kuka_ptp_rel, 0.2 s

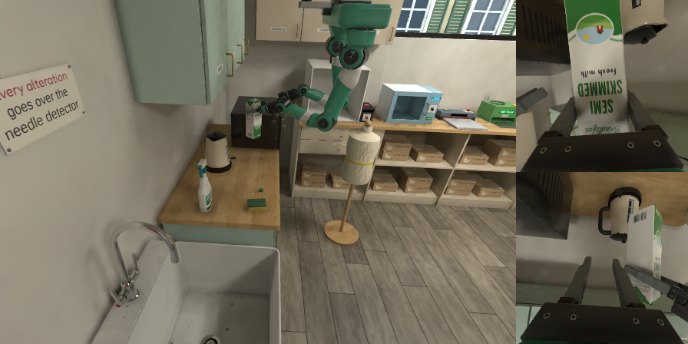R joints -1 -22 134 0 -50 0, 363 -198 372, 88 0 -47, -1 100 -1, 40. L joints -29 7 99 17 -37 -17, 442 -98 378, 72 -60 -34, 64 76 0, 67. Torso joints 628. Base. Camera 333 1405 860, 3 -86 -51, -100 -6 3

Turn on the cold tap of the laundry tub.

R: PTP_REL {A1 -0.15, A2 0.01, A3 -0.03, A4 -0.15, A5 0.02, A6 0.19}
L: PTP_REL {A1 0.07, A2 -0.03, A3 0.05, A4 0.07, A5 -0.05, A6 -0.10}
L: GRIP(56.5)
SET_base({forward 2.8, left 12.3, turn_left 0.47})
